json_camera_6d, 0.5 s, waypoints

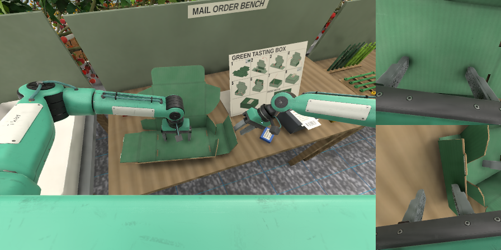R 225 25 675, -56 52 65, -82 -26 -50, 46. L -50 62 716, 0 60 80, -100 1 -1, 100. Base. Head 0 55. Camera 638, 0 -57 -82
{"right": {"position": [0.225, 0.025, 0.675], "rotation": [0.092, 0.814, -0.573, -0.824, -0.260, -0.503], "gripper": 0.046}, "left": {"position": [-0.050, 0.062, 0.716], "rotation": [0.014, 0.799, -0.601, -1.000, 0.012, -0.007], "gripper": 0.100}, "base": [0.000, 0.000, 0.000], "head": [-0.001, 0.960]}

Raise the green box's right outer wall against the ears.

{"right": {"position": [0.172, 0.030, 0.673], "rotation": [0.100, 0.813, -0.573, -0.586, -0.418, -0.694], "gripper": 0.068}, "left": {"position": [-0.050, 0.068, 0.722], "rotation": [0.008, 0.793, -0.610, -1.000, 0.007, -0.003], "gripper": 0.100}, "base": [0.000, 0.000, 0.000], "head": [0.000, 0.960]}
